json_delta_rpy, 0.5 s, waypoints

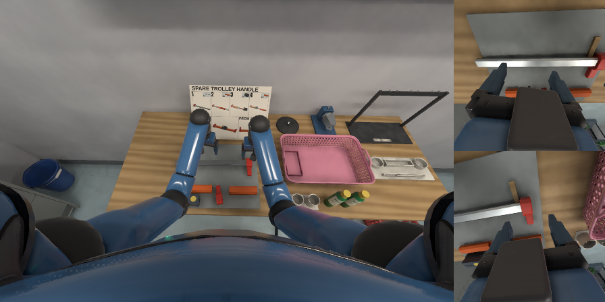R 506 -117 127, 0 -1 -100, 0 -100 1, 77. L 534 106 128, 0 0 -100, -22 -98 0, 90. Base. Head 1 59. Camera 100 0 847, 51 1 -86, 1 -100 0

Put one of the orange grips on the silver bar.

{"right": {"position": {"x": -34.4, "y": 3.7, "z": -27.6}, "rotation": {"roll": -1.0, "pitch": 0.0, "yaw": -0.5}, "grip": 0.47}, "left": {"position": {"x": -106.6, "y": 45.7, "z": -19.7}, "rotation": {"roll": 0.4, "pitch": -0.1, "yaw": -50.1}, "grip": 0.51}, "base": {"forward": -0.1, "left": 0.0, "turn_left": 0.0}, "head": {"pan": -0.1, "tilt": 0.0}}
